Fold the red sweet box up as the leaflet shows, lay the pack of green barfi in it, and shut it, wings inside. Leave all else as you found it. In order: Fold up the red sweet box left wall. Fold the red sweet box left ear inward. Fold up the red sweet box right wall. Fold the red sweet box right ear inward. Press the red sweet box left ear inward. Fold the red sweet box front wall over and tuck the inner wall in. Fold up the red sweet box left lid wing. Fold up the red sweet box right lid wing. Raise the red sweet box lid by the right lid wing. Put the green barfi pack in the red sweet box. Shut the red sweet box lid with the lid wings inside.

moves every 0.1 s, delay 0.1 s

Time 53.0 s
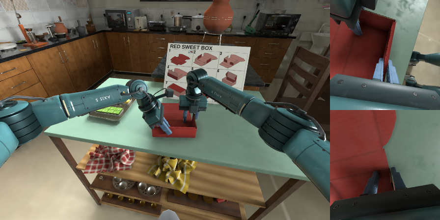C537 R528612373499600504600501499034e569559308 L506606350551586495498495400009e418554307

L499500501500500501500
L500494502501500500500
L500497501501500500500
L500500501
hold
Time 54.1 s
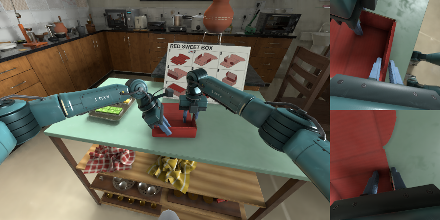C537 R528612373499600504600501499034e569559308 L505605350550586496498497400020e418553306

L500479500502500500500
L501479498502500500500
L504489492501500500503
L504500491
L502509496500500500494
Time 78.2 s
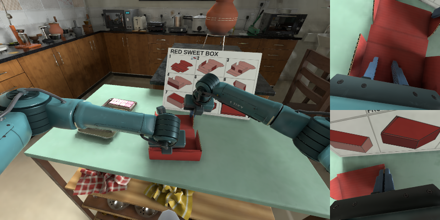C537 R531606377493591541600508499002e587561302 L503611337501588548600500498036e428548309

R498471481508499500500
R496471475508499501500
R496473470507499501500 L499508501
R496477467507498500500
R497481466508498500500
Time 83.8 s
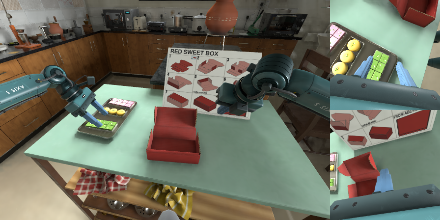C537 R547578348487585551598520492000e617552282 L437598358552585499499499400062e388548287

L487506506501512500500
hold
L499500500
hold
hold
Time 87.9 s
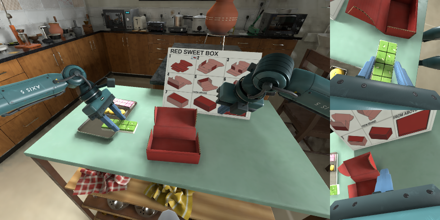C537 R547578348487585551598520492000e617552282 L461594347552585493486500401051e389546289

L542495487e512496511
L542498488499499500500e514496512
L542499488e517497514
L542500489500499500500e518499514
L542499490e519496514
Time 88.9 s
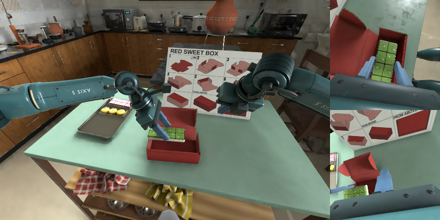C537 R547577348487585551598520492000e617551282 L505593336553585495490500400051e408543303

L509533498
L500532500
L499523500
L499513500
L499508500
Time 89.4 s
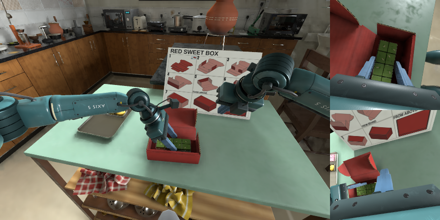C537 R547577348487585551598520492000e617551282 L510607335553585495491500400051e413550305

hold
hold
hold
R490504516496499501500 L500500500500500500515
R479507531491498501500 L500498500500499500511
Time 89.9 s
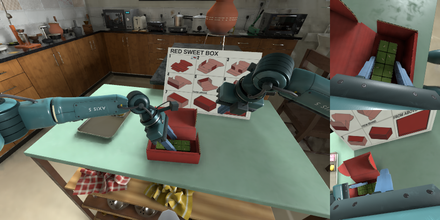C537 R547578348486585551598520492000e617552282 L509608335553585495491500400051e413551305

R473509539489497501500 L500491501
R474508539490497501500 L498480500500500500478
R475508538490498502500 L489469498500501498500
R474508538490498502500 L477465494500500496460
R474508538490498501500 L471473482500500493460e463491480
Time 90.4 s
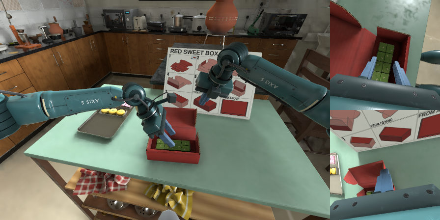C537 R534582368483593533597521492000e598551298 L506598335554584496492500400040e411547304

R475508536491497501500 L472487469499500492465
R475510527495498501500 L478501471
R474514517 L486509481499500498500
R474516512 L494511491
R474517511 L497510497
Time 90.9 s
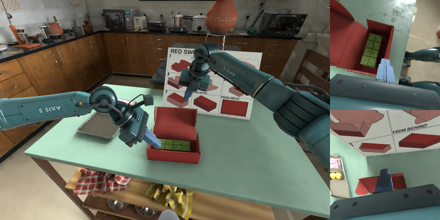C537 R521588382481596522597521492000e574548308 L495595323561579495492500400000e394547293

R479522506500500500500 L499510500
R485527500 L500512500
R493520498 L501509500
R497509499
hold
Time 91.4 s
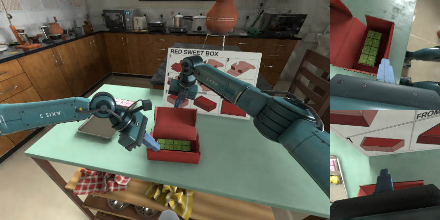C537 R513599384481596522597521492000e564552309 L495598323562578496492501400000e394549292

hold
R500499494
R499497487
R499489484
R499481484
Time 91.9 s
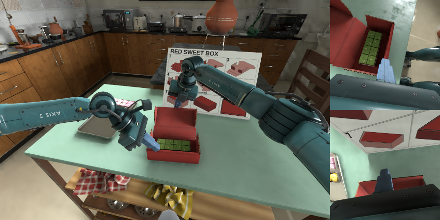C537 R512598380481596523597521492000e568553309 L495598323562578496492501400000e393549292

R499478482
R498479480
R498481478
R498484477500500499500
R498486478504501499500
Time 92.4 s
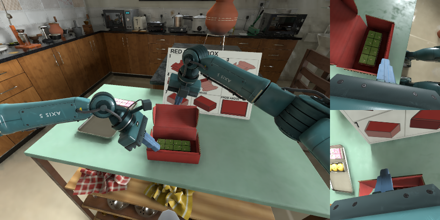C537 R511586370481595523597521492000e575551308 L495598323562578496492501400000e393549292

R499489478509502499500
R498490470512503500500
R497491462513503500500
R497494460513503503500
R498499463512503505500
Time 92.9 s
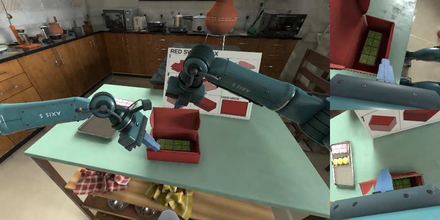C537 R510580353482589542597523492000e586550304 L495598323562578496492501400000e393549292

R500504468508503507500
R502508472505502507500
R505510477503501505500
R506510482
R504507490
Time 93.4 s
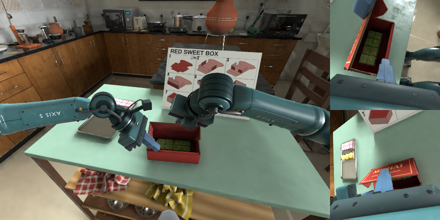C537 R511582338475581553594534492000e597556299 L495598323562578496492501400000e393549292

hold
hold
R501501501
R501502500
R503507494
R505514488 L500506499
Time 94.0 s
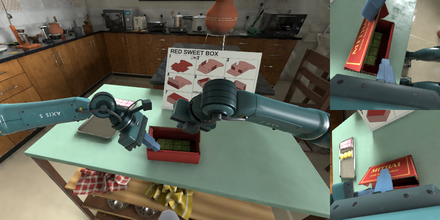C537 R512584336475581553594534492000e598557297 L495598323562578496492501400000e394549292

R505518486 L499501498
R504520488 L497493496
R503520491 L487481491
R501520493 L476471488
R500519495 L463469489
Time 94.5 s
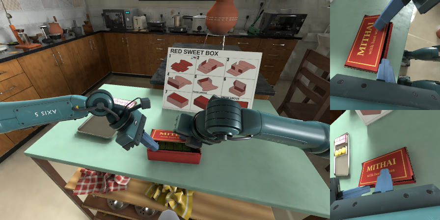C537 R514591330474581553594534493000e602562294 L493594321561579495492500400000e391547290

R500517497 L459473493
R500514498 L472483497500501500500
R500511499
R500508500
hold
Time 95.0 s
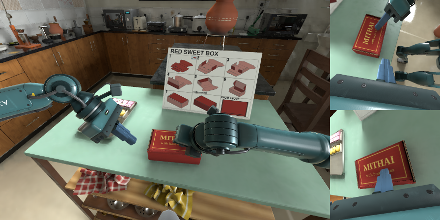C537 R514598328474581553594534493000e602566292 L478583318561579495492500400000e381543279

hold
hold
R500492500 L481490502500500500540
R501482499500500500540e499497502 L464482503500500500540e484492477
R507475497500500500540e505485501 L471485503500500500540
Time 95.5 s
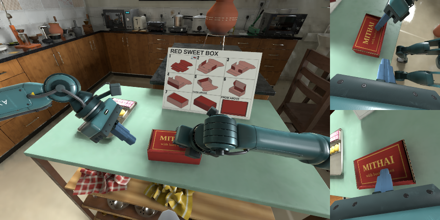C537 R514598328475581552594534492000e602566292 L476582318561579495492500400000e380543278

R515477495500500500540 L490495501500500500540
R520478495500500500540 L500500501500500500538
R522478494500500500535
R530478494
R539480494
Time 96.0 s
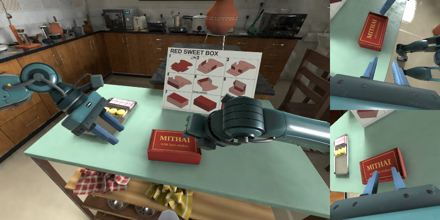C537 R522586326475581553594534492038e609558289 L468578319562579495492500400043e377541273

R544481494
R541483495
R525489497
R509496499
hold
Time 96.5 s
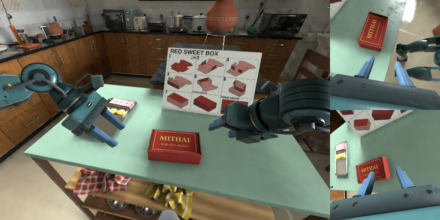C537 R541577324475581553594534492055e624552273 L468578319562579495492500400054e377541273

hold
hold
hold
hold
hold
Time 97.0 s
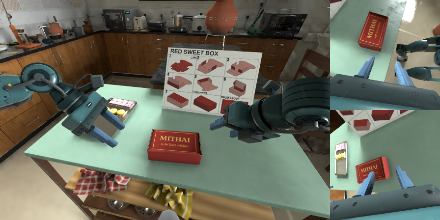C537 R541577323475581553594534492055e624552272 L468578319561579495492500400054e377541273

hold
hold
hold
hold
hold
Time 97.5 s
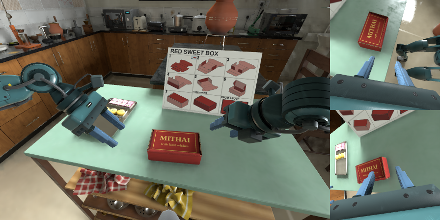C537 R541577323475581553594534492055e624552273 L468578319561579495492500400054e377541273

done
